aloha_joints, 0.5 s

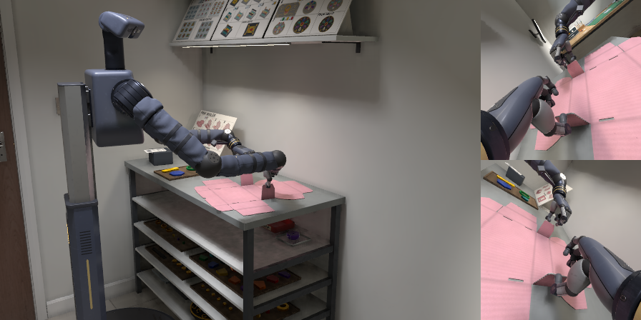R joints 41 25 -36 60 96 -60 -74, 625 -119 925, 13 37 -92, 30 87 39, 27, tips 17 19 106, 16 78 108, 6 44 74, -10 40 66, -22 39 59. L joints 42 17 -31 56 89 -64 -75, 630 77 925, 11 -37 -92, -25 89 -39, 27, tips 16 -19 106, 16 -79 108, 6 -44 74, -10 -40 66, -21 -39 60. Torso joints 809. Base. Camera -213 -1735 1457, 40 89 -23, 91 -41 0
[0.734, 0.301, -0.549, 0.980, 1.552, -1.109, -1.304, 0.28, 0.016, -0.019, 0.106, 0.016, -0.079, 0.108, 0.006, -0.044, 0.074, -0.010, -0.040, 0.066, -0.021, -0.039, 0.060, 0.720, 0.433, -0.632, 1.047, 1.683, -1.048, -1.289, 0.28, 0.017, 0.019, 0.106, 0.016, 0.078, 0.108, 0.006, 0.044, 0.074, -0.010, 0.040, 0.066, -0.022, 0.039, 0.059, 0.809, 0.000, 0.000, 0.000]

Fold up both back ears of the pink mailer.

[0.625, 0.234, -0.495, 1.017, 1.561, -0.939, -1.328, 0.33, 0.016, -0.015, 0.107, 0.016, -0.079, 0.108, 0.006, -0.044, 0.074, -0.010, -0.040, 0.066, -0.021, -0.039, 0.060, 0.612, 0.359, -0.573, 1.074, 1.698, -0.879, -1.326, 0.33, 0.016, 0.015, 0.107, 0.016, 0.078, 0.107, 0.006, 0.044, 0.075, -0.010, 0.040, 0.067, -0.022, 0.039, 0.059, 0.808, 0.000, 0.000, 0.000]
